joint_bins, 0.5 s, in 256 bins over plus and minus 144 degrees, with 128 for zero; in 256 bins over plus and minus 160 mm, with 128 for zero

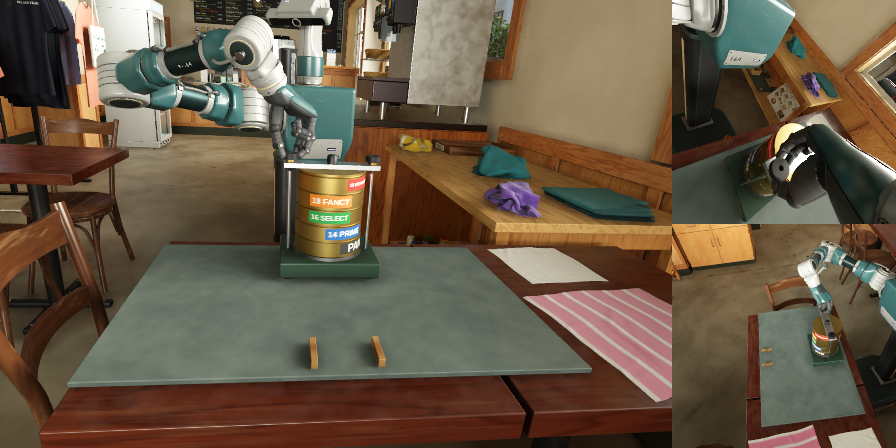R joints 108 56 -88 107 137 -86 -59, 403 -120 261, 0 -2 -100, -42 91 -2, 24, tips 14 28 124, 24 67 125, 6 67 125, -10 40 61, -21 40 55. Torso joints 564. Base. Camera 1266 -281 412, -90 28 -33, 28 96 6

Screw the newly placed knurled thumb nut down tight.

138 137 122 144 104 144 184 24 128 128 128 128 128 128 128 128 128 128 128 126 127 129 126 129 128 128 128
